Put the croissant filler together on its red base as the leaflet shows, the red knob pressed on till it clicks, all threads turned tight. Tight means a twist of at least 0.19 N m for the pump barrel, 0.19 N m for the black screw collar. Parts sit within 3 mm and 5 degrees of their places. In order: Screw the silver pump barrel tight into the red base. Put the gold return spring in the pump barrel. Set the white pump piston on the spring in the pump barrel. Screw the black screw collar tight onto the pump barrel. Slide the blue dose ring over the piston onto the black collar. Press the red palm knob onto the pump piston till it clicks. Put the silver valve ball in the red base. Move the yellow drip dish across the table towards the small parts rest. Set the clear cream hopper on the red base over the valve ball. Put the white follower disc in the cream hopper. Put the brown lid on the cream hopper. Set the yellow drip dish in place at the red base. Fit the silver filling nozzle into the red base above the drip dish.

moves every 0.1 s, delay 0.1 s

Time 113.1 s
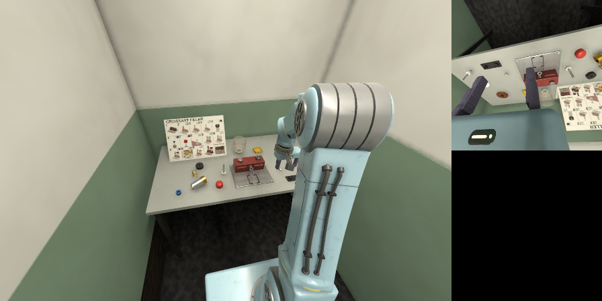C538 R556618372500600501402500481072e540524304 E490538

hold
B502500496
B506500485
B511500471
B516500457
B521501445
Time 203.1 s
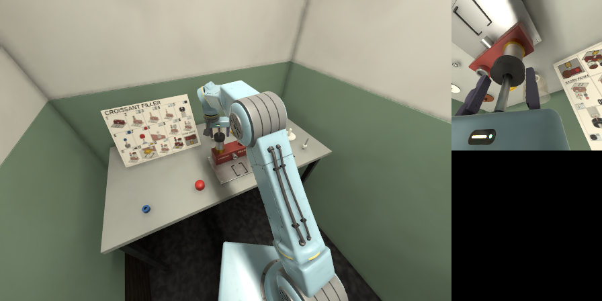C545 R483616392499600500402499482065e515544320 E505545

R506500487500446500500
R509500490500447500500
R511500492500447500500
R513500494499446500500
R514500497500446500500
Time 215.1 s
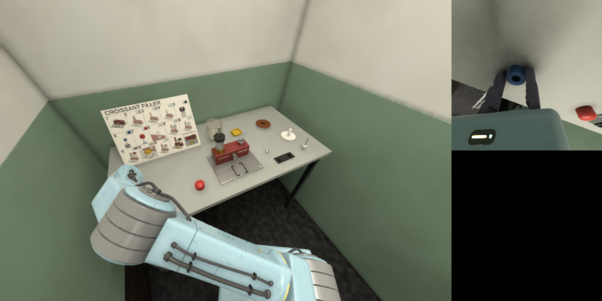C545 R414659325500600500518500598036e462564276 E505545

R500500500500500500464
hold
hold
hold
hold
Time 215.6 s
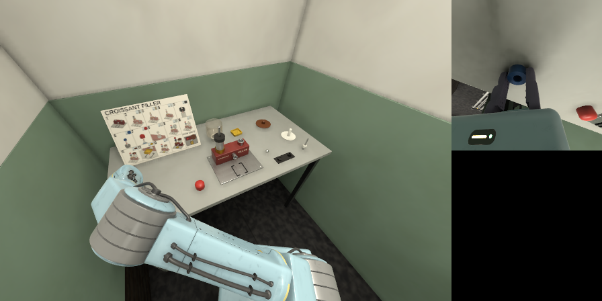C545 R414659325500600500518500598029e462564275 E505545

hold
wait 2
R500498500
R500495500
R500488500
R500482501
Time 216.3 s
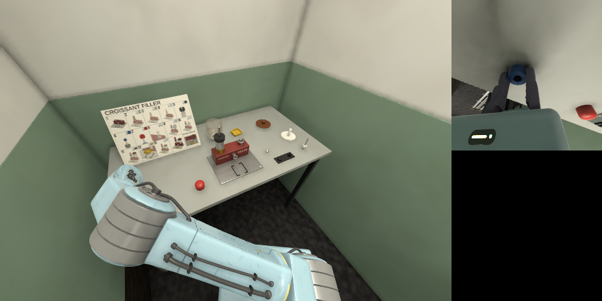C545 R414658325500600500518500598028e463564275 E505545

R504475503
R508470507
R515468514
R523468521
R530470528
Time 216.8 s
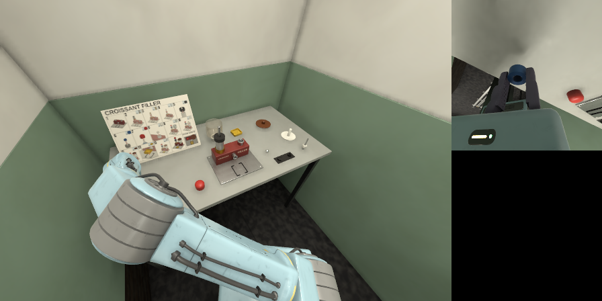C545 R417644328500600500518500598028e468556276 E505545

R534472532500499500500
R536473533
R538472534500499500500
R537472535
R537473535
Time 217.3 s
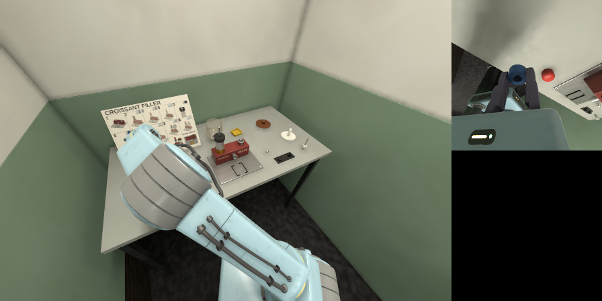C545 R435629345500600500516500599028e480546284 E505545

R536473534500499499500
R537472534
R536473534500499500500
R537472534
R537473534500499500500
